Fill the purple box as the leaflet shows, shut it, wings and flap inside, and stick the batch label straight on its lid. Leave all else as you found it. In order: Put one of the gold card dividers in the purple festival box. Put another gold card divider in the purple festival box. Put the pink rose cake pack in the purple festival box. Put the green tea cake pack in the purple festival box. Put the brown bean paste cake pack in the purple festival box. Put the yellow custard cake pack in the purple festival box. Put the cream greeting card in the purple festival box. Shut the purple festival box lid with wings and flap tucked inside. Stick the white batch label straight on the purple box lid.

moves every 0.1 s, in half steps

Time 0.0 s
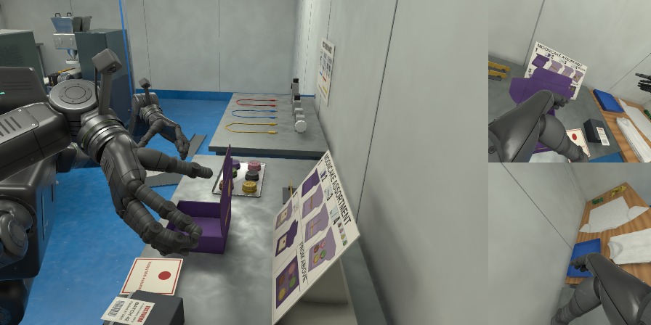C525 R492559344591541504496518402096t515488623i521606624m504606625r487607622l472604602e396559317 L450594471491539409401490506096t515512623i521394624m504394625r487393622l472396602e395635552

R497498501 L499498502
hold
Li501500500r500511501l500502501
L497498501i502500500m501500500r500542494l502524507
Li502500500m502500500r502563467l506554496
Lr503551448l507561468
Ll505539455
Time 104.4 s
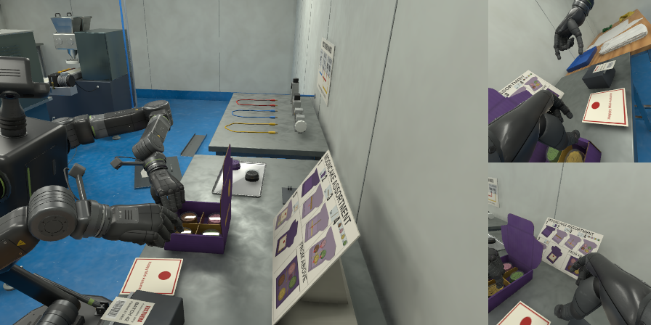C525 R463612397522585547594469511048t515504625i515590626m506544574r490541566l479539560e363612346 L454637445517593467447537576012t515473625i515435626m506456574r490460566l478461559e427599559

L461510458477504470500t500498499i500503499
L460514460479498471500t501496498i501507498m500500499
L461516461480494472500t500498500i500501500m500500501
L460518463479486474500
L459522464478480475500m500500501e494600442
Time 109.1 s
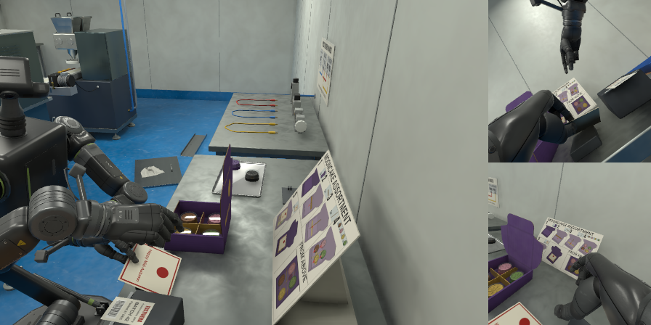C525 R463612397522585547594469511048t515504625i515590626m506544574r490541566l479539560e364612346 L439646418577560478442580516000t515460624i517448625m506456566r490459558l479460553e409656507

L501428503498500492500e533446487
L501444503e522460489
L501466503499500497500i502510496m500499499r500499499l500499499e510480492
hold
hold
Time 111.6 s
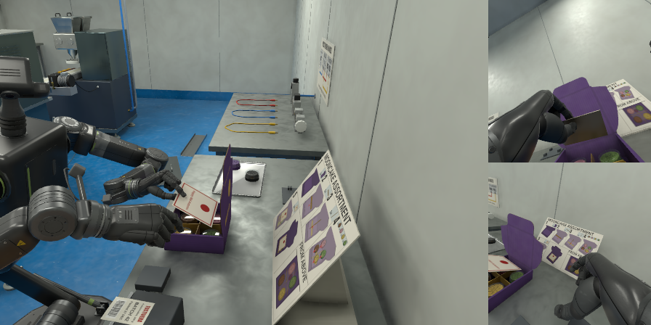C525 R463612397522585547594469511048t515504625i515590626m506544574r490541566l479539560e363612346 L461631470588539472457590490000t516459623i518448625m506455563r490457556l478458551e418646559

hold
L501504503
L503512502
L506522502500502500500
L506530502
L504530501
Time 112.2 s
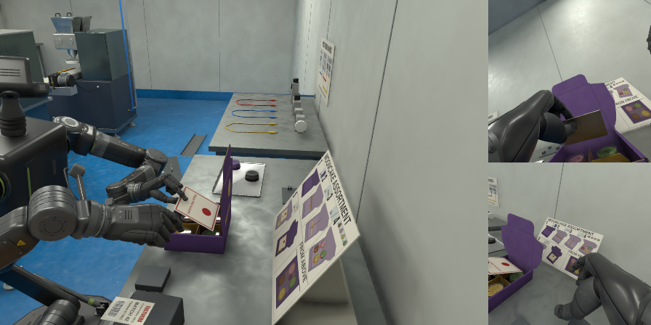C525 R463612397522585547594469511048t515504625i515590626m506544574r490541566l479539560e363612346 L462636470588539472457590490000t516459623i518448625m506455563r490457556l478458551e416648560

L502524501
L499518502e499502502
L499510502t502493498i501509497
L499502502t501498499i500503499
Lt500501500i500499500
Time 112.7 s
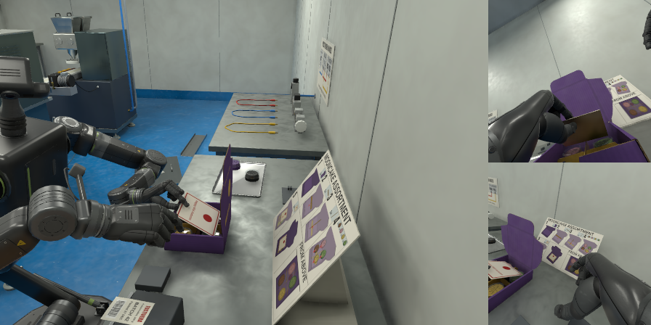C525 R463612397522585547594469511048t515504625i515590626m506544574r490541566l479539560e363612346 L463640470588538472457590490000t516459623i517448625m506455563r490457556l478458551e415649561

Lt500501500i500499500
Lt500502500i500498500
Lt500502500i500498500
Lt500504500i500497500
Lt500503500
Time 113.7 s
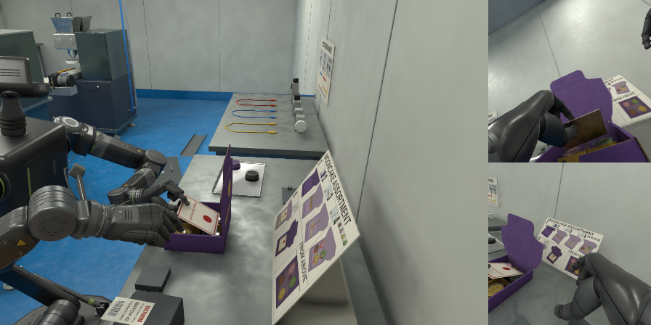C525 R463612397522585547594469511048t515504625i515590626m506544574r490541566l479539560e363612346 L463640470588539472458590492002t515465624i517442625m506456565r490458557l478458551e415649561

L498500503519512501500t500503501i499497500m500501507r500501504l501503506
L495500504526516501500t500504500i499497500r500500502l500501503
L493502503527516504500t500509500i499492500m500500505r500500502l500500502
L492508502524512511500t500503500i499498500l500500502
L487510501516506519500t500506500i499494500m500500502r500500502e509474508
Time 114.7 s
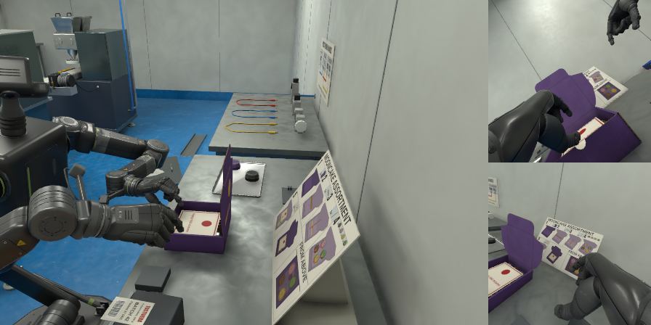C525 R463612397522585547594469511048t515504625i515590626m506544574r490541566l479539560e363612346 L455641470576560473444580520019t515478624i515430626m507457574r490459565l479460559e418640567

L475474505502500504500t500498500
L481480504
L491488503
hold
hold
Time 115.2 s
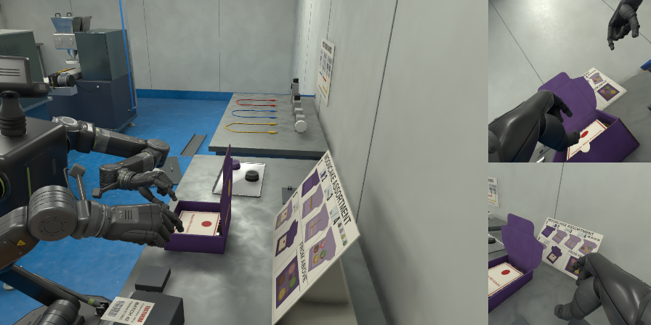C525 R463612397522585547594469511048t515504625i515590626m506544574r490541566l479539560e363612346 L452638471574561474442579521017t515476624i515430626m507457574r490459566l478461560e419639566

hold
R506496509503504507500t500504500i501495500 L510492510499504504500t500506500i500495500e500482517
R515492517509508516500t500510500i501490500 L525484520499508509500t500509500i500492500e496468538
R532488532514514529500t499510500i500489500 L545474533496512517500e486452563
R542486541517520539500t500502500i500498500 L559468545492514526500t500504500e477444576
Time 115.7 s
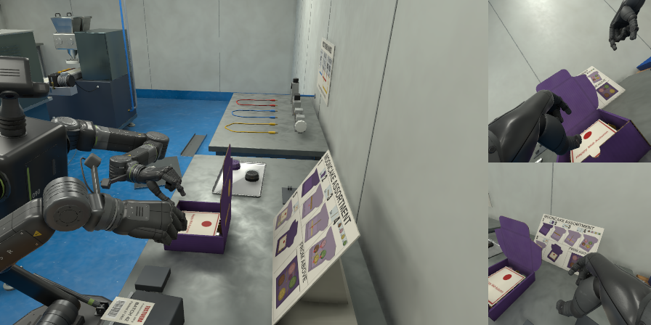C525 R467611401514584552598482503034t515513625i515580626m506544574r490541566l479539560e370612348 L458635475567567469437574523029t515484624i515423626m507457574r490459566l478461560e418633573

R548484550518528544500t501512499i501488499m500500498r500500498l500500498 L562462555487512533500e472438576
R547486552516532547500t500502500i500498500m501500500r500499500l501500500 L557460559485508536500
R545484551514536546500t500502500 L549460556483502539500
R544484550510538546500m500500501r500500501l500500501 L543462554482496544500
R539486549505540542500 L539464553481488545500
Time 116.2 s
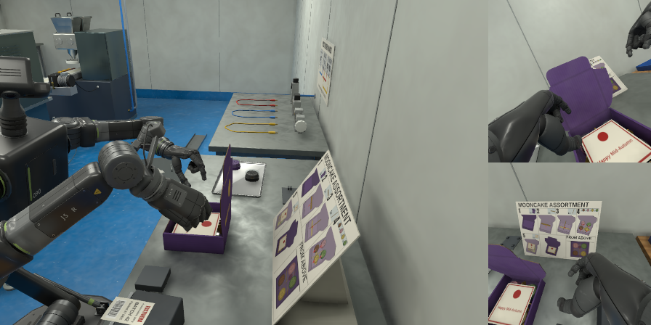C525 R479608413497579561594523474030t515516625i515578626m506544574r490540566l479539559e391604361 L471626488542580457416552516030t515484624i515422626m507457574r490459566l478461560e411620588

R538486551503542541500 L539462553481484548500
R534488550501544537500 L535466551483480549500
R532486552501546534500 L535464548484476547500e507458497
R530488552499548533500 L532466542487472547500
R528488551496550531500 L530466538487470547500
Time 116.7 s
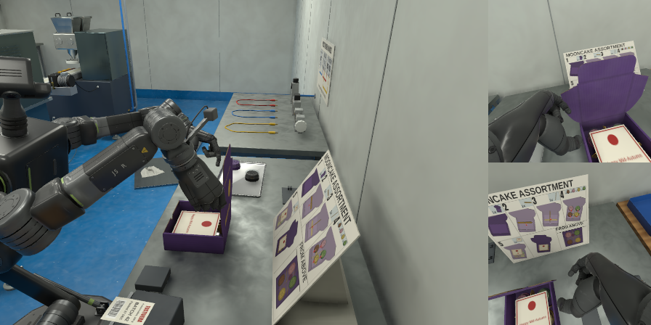C525 R488605426497577563565550442030t515516625i515578626m506544574r490540566l478539560e407593380 L479618500517585450401514492030t515484624i515422626m507457574r490459566l478461560e412610589

R525490551495550528500 L530468530490470546500
R522490549494548523500e533456593 L533468530491466545500
R516492537496538517500 L533468523492466543500
R509492526495526511500 L533468515493464542500
R502498511498514506500 L534472507496462541500
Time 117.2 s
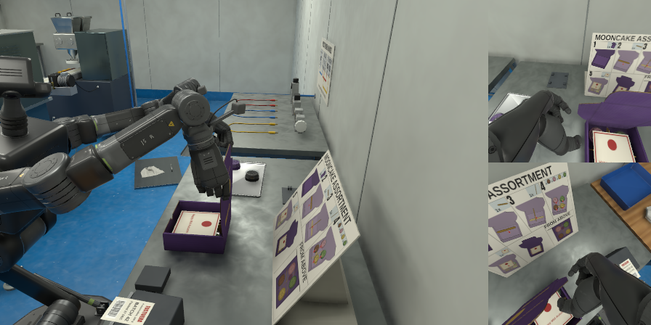C525 R493604436504580559533555423030t515516625i515578626m506544574r490540566l478539560e414584400 L487611506499584445410475464030t515484624i515422626m507457574r490459566l478461560e418601579

L534472499497460539500
L533474494498458535500
L531476487499458533500
L529480479500458532500
L525482474498458530500
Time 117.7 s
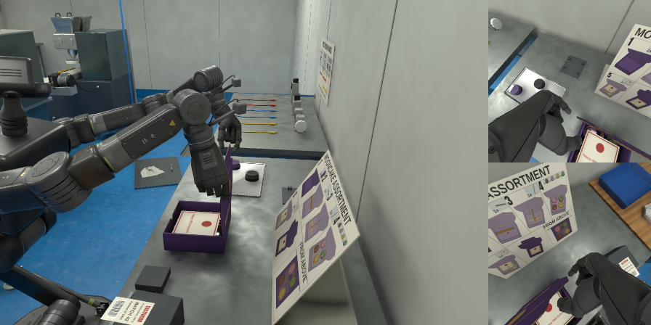C525 R493604436505580560532555423030t515516625i515578626m506544574r490540566l478539560e414584401 L496605503493581442440450437030t515484624i515422626m507457574r490459566l478461560e426591559

L519488476500466522500
L511492484500476514500
L505496493500486507500
hold
hold
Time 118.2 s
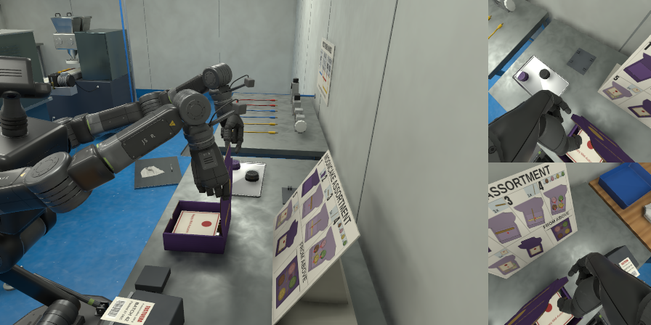C525 R493604436505580560533555423030t515516625i515578626m506544574r490540566l478539560e414584401 L498604500494580440456444429030t515484624i515422626m507457574r490459566l478461560e427586546

L497498501
hold
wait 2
L497498498
hold
hold
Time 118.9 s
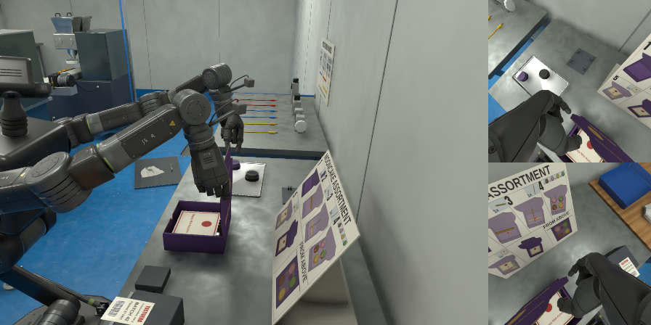C525 R493604436505580560533555423030t515516625i515578626m506544574r490540566l478539560e414584401 L498604499494580440456445430030t515484624i515422626m507457574r490459566l478461560e427586546

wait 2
R498500503 L497500498
R498506511500502500500 L496506492500498500500
R499514516500504500500 L494514484500496500500
R498518520500506500500 L495518479500496500500
R499520523500506500500 L494520477500494500500
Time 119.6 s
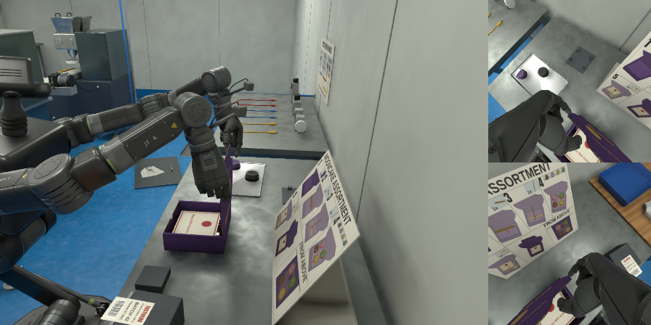C525 R493607439506580560531555422030t515516625i515578626m506544574r490540566l478539560e415585401 L498607497496580440457445429030t515484624i515422626m507457574r490459566l478461560e428587546

R499520523500506500500 L495520479500492500500e501508496
R498516520500508500500 L494516481500492500500
R495510514500512500500 L495510487498490499500
R493506510500514500500 L492506490500488500500
R494504505500516500500 L493502495500482500500
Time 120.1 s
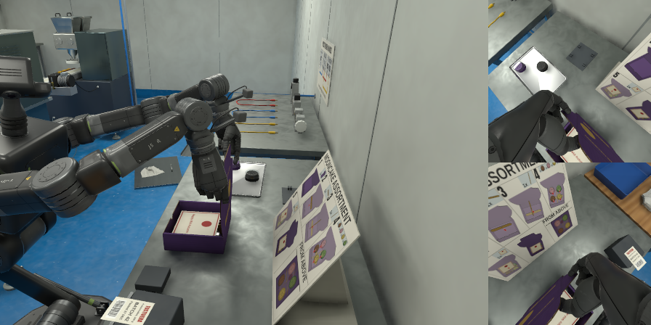C525 R493611443511580559524555420030t515516625i515578626m506544574r490540566l478539560e416587402 L497611493501580440463444425030t515484624i515422626m507457574r490459566l478461560e428589545

R495500504500520500500 L492500497502480501500
R492498502499522502500 L491498499502478501500
R491498503501526503500 L491498499502474501500
R488498504501530503500 L488498499501470503500
R487498505499532504500 L487498498499468504500
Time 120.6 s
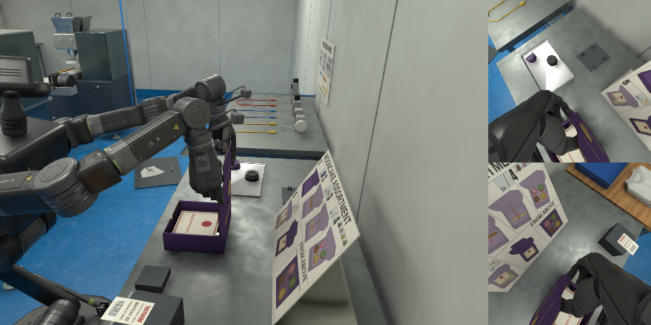C525 R492611443522580555506556417030t515516625i515578626m506544574r490540566l478539560e416588403 L496611492512581442480445419030t514484624i516422626m507457574r490459566l478461560e428589544

R487498505499532504500e501490513 L485498497499468504500i499500500
R487498508499532504500e500484514 L486498495501466506500e496486485
R487496508501532506500e499482516 L485498494501468506500e495478487
R487496508504530505500e497482515 L485496494498470506500t502500500e495476489
R487498508510524507500t502500499i499499499e497486505 L486498495491476506500t503501500i499501499e497486498
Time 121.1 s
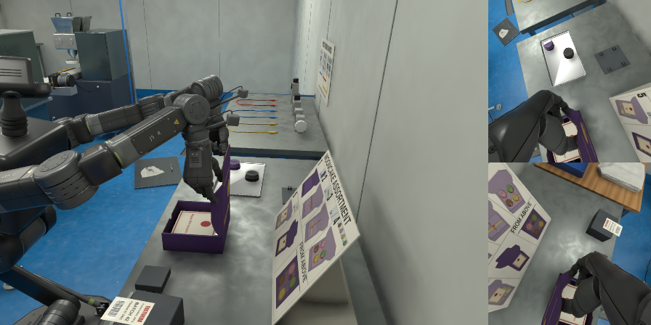C525 R490611445533581548481556419030t513516624i516579626m506544574r490540566l478539560e415584405 L494611491524581447506444417029t514483624i515422626m507457574r490459566l478461560e428586543

R487496508515516506500e495496494 L486494495485484507500
R487496505521508505500t503499500e499506484 L487496498480492508500
R488494506522502503500i499498500 L488496496477498509500t503502500
R489496509518500502500t501500500i499498500 L487496491481500506500
R487498515513500502500t500505500i500494500m500500499r500500499l500500499 L485496487489500505500t502502500i500503500
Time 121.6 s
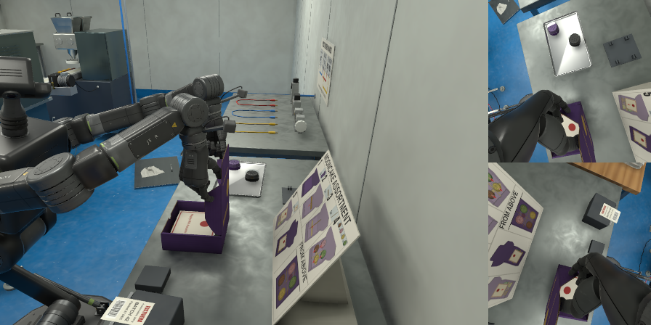C525 R488610447534575557473566430030t516516624i515580625m506544574r490540566l478539560e414585401 L491610490524574437515433427031t516484624i515420625m507457574r490459566l478461560e427587547

R488498518t500508499i501491499m500500497r500500497l501500497 L485496483t501500500i500502500
R491496520i501492500 L486498481497502501500t499494500i501506500m500500499r500500499l501499499
R495496521t499495500i500500501m500500501r500500501l500500501 L489498480t499492500i501508500m500500497r500500497l501500497
R495498521t499493501l500500502 L493498483l501500497
R492496512 L492496490500500500500t499504500i500501500m500500501r500500502l500500501
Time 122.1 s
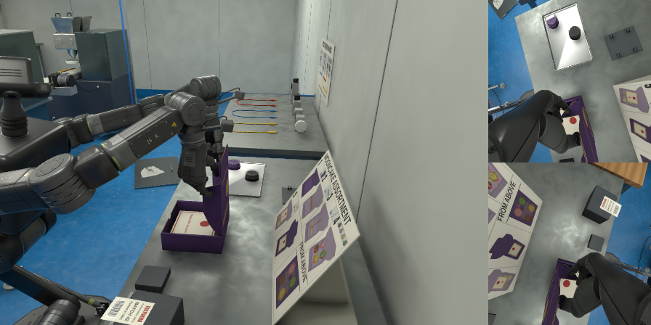C525 R486610451534573560473568432027t515518624i515578626m506543573r490540565l479539559e415585402 L489610486522573435516432429023t516478624i515423625m507456572r490459563l479461558e428588546

R490494500 L490492500r500500502l500500502
R485490487i500499499 L487488515r500500502e495488518
R479484478 L485482526r500500501e491480528
R473476472i500498499e481484468 L480476532e486474534
R472470473e479470471 L477472530e482468534
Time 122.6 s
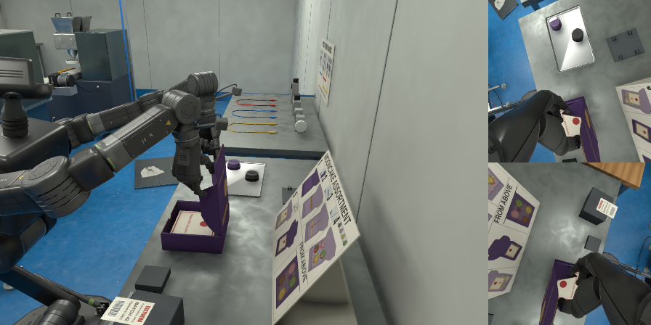C525 R483607448534573560473568432030t515516624i515578625m506544574r490540566l479539559e413584397 L486607489523573435516432429030t515484624i515421625m507456574r490460566l479461560e426584551

R476476479e481472478 L479476524e485474529
R481484485i500499500e487484486 L483484517e491484516
Re496494495 Le495492504
R497494498
L497498501
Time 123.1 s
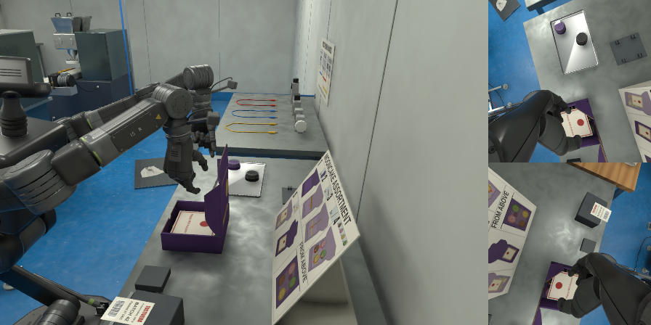C525 R479604445534573560473568432029t515516624i515577625m506544574r490540566l479539559e410580393 L483604493523573435516432429030t515484624i515422625m507456574r490460566l479461560e423580555

Ri500501500
hold
hold
R499496497496494495500t500503500i500498500 L500492500501506496500t500497500i500502500
R502492497491490489500t500505500i500495500 L499484497504514491500t500492500i500508500
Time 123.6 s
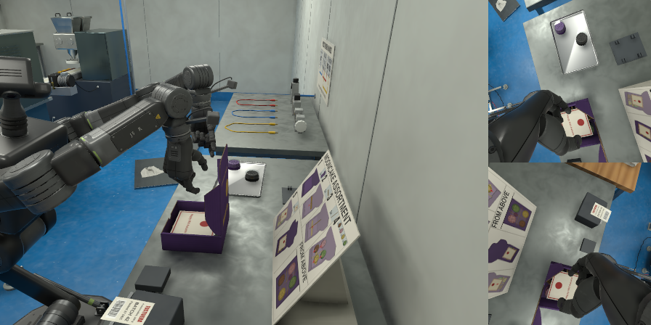C525 R479604445533573560474568431029t515516624i515578625m506544574r490540566l479539559e410580393 L483604493522573435514432428029t515484624i515423625m507456574r490460566l479461560e423580555

R503484495482482480500 L501472496508526481500t500488500i500511500
R503480492475474473500t500504500i500496500 L500466493510534475500t500489500i500511500
R504480491471468468500 L502462494512540472500t500500499i500501500
R508484488469466467500t501508499i501493499m500500498r500500498l500500499 L505462493515544471500t501495499i501507499m500500499r500500499l500500499
R509488487470466470500t500501500i500500501m500500501r499500500l500500501 L508462491518546471500t500497500i500504500m500500501r500501500l501500500
